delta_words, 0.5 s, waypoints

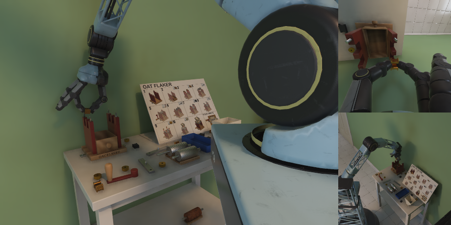R -338 160 871, -29 96 -1, -81 -25 -54, 11, tips 0 -19 175, 30 106 172, 0 16 178, -30 96 176. Base. Camera 1155, -1 22 98, 100 4 0

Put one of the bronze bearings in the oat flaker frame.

R left 2 down 10 away 3 tipaway 0 close 11t500520491i500502499m500466482r500500500 B500500501
